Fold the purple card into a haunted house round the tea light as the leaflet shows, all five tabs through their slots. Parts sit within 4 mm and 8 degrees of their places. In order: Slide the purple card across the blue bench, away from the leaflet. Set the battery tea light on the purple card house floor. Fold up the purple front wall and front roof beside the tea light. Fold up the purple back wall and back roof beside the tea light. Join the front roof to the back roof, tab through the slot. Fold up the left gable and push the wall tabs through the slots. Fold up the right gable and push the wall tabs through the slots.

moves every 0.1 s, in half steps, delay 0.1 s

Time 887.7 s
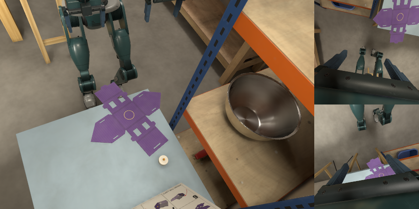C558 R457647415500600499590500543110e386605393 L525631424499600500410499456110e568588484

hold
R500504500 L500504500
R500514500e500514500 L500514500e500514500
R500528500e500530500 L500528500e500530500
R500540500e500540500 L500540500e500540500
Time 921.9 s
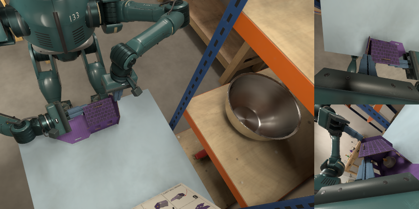C558 R464683349582510556534570438001e351693347 L490674356493600495413492452001e537622419

L488500492508500488500
L489500494506500489500
L492500497503500492500
hold
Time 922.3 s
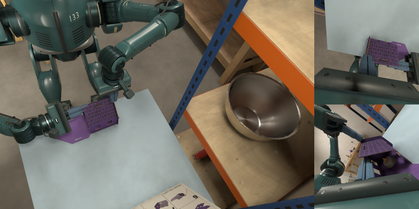C558 R464683349582510556534570438001e351693347 L488674355501600500413501452001e533619414

R500502500
hold
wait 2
R500502500500498500512 L501502498
R498502499500498500517 L501504498
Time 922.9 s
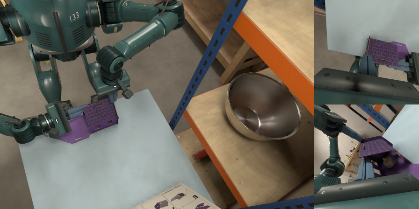C558 R464683349582510556534570438001e352693347 L488674355501600500412501452001e533619414

R484502491
R468498481
R459500478499500502500
R461502479495498503500
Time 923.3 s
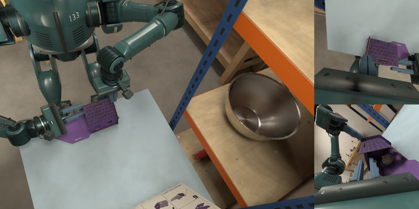C558 R459684346582511557534570438018e347692348 L488674355501600500412501452001e533619414

R468504487487494506500
R477508494479490512500
R479512499472488516500
R479512499469488517500
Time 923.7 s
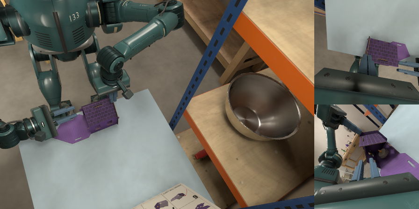C558 R452685344577526559533563430018e345687346 L488674354501600500412501452001e533619414

R477510499471488518500
R477512499472488516500
R476512496470488515500
R476512496469488517500
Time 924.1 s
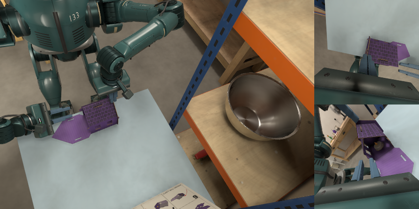C558 R447688344567548557532550420018e344680343 L488674354501600500412501452001e533619414

R478510497469488517500
R477510494471488518482
R477512488471488518500 L502504501499500502500
R477512482470488515500 L504504501
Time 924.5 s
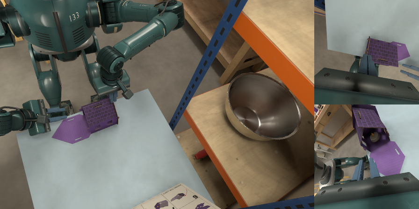C558 R442690342554568549534535413008e345673341 L488674354500600500412500452001e533620414

R477514475470488515500 L505504504499500502500
R477514469471488518500 L505504504499500504500
R477516463471488518500 L503504503499500504500
R477516461469488517500 L503504503499500504500
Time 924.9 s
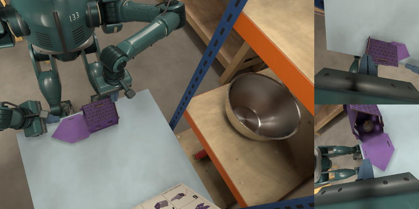C558 R437693336540584536539520410000e346668339 L489674355498600498413497452001e535620416

R476516458470488515500 L506504502
R476514458472488516500 L506504502499500504500
R476522458472488516500
R480526464474490515500
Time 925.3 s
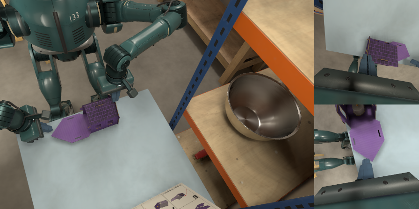C558 R431697327527594519546505411000e348665338 L489674355495600497413494452001e536621417

R489534477484494510500
R495536490492496504500
R499526497
hold
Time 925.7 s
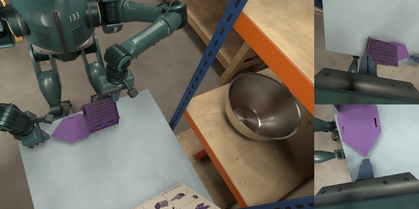C558 R430703324522597513549500413000e347666338 L489674355495600497413494452001e536621417

R500500500
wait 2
R502504501500502500500
R504508501501504498500
R507508504
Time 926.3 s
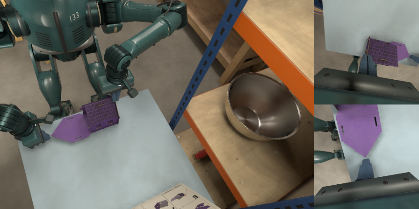C558 R430704324522597512548500412000e347667338 L489674355495600497413494452001e536621417

R509502505
R507494504 L500504500501500498500
R504488501 L498504499
R506480502 L496504499503500497500
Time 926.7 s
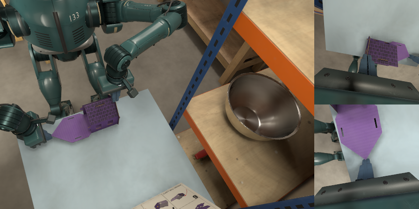C558 R431704324523597512547500412000e348667338 L489674355496600497413495452001e536621417

R508474503 L496504499504500495500
R511466506501500498500 L495504496504500493500
R514462509501500496500 L493504496504500493500
R520458511504500493500
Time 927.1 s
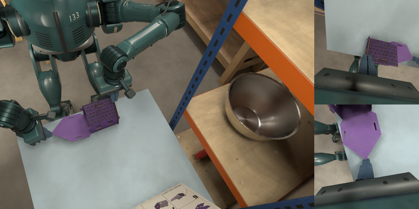C558 R433697325524596512547500412000e350664337 L488674355500600500413500451001e533620414

R525456513508500490500
R530456516508500488500
R534460520506500487500
R536464518506500487500
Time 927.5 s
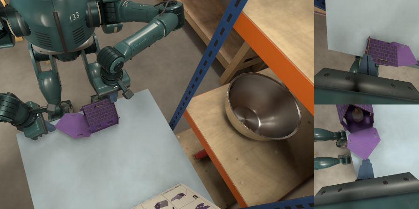C558 R439688329531593517547500412000e353662336 L488674355501600500413501451001e533620414

R537466521506500489500
R539470521
R539474521
R538480519
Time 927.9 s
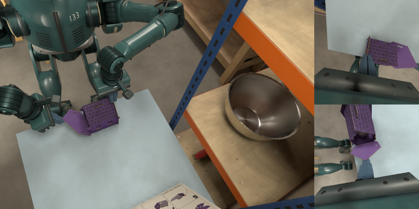C558 R447680333537591520547500412000e360660335 L488674355501600500413501452001e533620414

R534486518
R528492516e524490497
R525494513e520488498
R522494511
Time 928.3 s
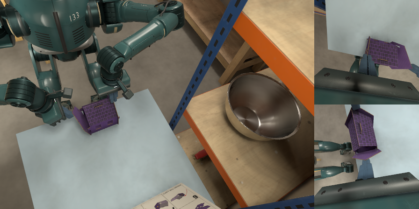C558 R454678337537591520547500412000e366657334 L488674355501600500413501452001e533620414

R520496511
R516500509
R515500507
R513500506
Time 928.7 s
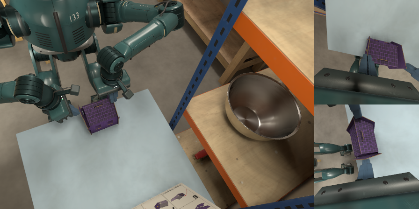C558 R458677339537591520547500412000e370656334 L488674355501600500413501452001e533620414

R509500505
hold
R502500501
hold
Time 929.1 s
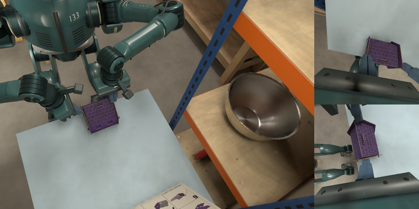C558 R460677340537591519547500412000e371656334 L488674355501600500413501452001e533620414

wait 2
R497500497
R493500496501500498528
R488498492
R482494490502500501540 L500504500500500500532
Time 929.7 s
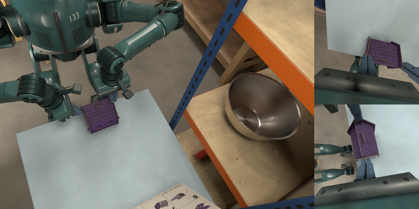C558 R458676339538590520547499412012e369657334 L488674354501600500413501452001e533620414

R476488490501500503540
R472480491500500500540 L500500500
R474468496498500499536 L500482500
R478458501 L501464503500500500540
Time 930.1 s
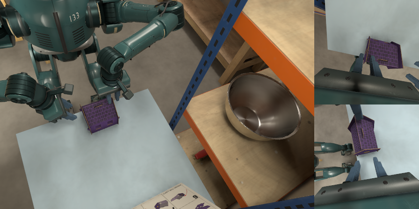C558 R453672337538591520547500412048e365655334 L488672354501600500413501452029e533620414

R480454504 L511452512500500500537e498478518
R480456502 L520446523
R480458502 L529446535
R484466503 L533452540
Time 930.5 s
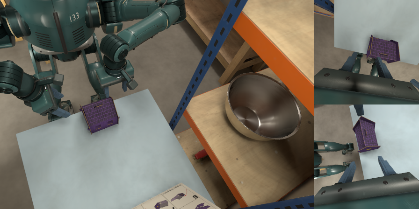C558 R448662338537591520547500412066e363650334 L492661359501600500412500452065e534616420

R489474503 L529464535
R493482502 L520476523
L509488511
hold
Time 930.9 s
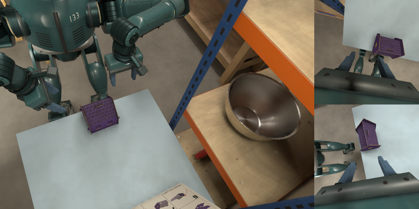C558 R447658339537591520547500412066e363648334 L496655365500600500412500452066e537615426

hold
hold
R500500500
hold
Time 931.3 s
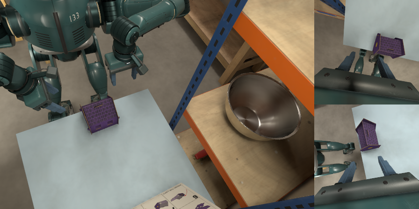C558 R447658339537591520547500412066e363648334 L496655365501600500412501452066e537615426

hold
hold
hold
hold
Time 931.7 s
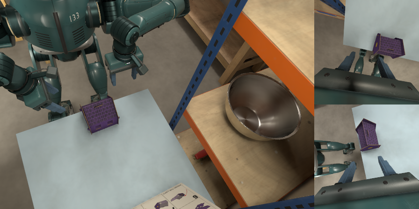C558 R447658339537591520547500412066e363648334 L496655365501600500412501452066e537615426

done
